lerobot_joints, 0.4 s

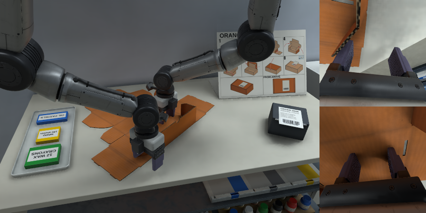R joints 7 14 -55 71 15 -64 22, 295 -98 15, 0 0 -100, 44 -90 0, 56. L joints 20 20 -112 91 12 -66 42, 77 58 43, 0 0 -100, -90 -43 0, 72. Torso joints 624. Base. Camera -447 237 587, 77 -33 -54, -39 -92 -1
{"right_j1.pos": 7.0, "right_j2.pos": 14.0, "right_j3.pos": -54.8, "right_j4.pos": 70.7, "right_j5.pos": 15.3, "right_j6.pos": -64.1, "right_j7.pos": 21.9, "right_grip.pos": 60, "left_j1.pos": 19.6, "left_j2.pos": 19.8, "left_j3.pos": -112.1, "left_j4.pos": 90.8, "left_j5.pos": 12.0, "left_j6.pos": -65.7, "left_j7.pos": 41.8, "left_grip.pos": 76, "t1.pos": 623.8, "forward.pos": 0.0, "left.pos": 0.0, "turn_left.pos": 0.0}

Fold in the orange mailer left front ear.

{"right_j1.pos": 7.2, "right_j2.pos": 13.3, "right_j3.pos": -54.9, "right_j4.pos": 68.6, "right_j5.pos": 15.3, "right_j6.pos": -62.6, "right_j7.pos": 21.7, "right_grip.pos": 60, "left_j1.pos": 23.3, "left_j2.pos": 15.5, "left_j3.pos": -109.8, "left_j4.pos": 86.8, "left_j5.pos": 18.5, "left_j6.pos": -65.4, "left_j7.pos": 38.3, "left_grip.pos": 70, "t1.pos": 622.1, "forward.pos": 0.0, "left.pos": 0.0, "turn_left.pos": 0.0}
